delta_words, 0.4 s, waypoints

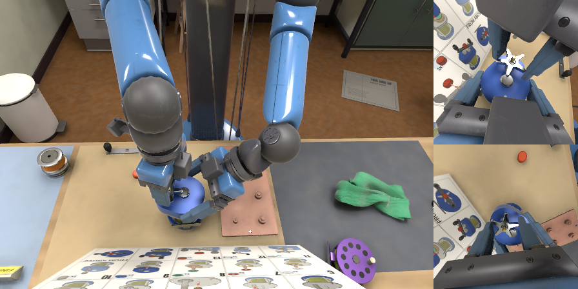R -73 483 264, 0 100 0, 29 0 96, 49. L -42 521 265, -77 62 -17, -22 0 98, 86. Base. Camera 600, 4 79 61, 100 -4 0

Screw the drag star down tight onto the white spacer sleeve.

R right 2 near 2 cw 54 close 9 L right 0 tipaway 0 close 8 B500500500
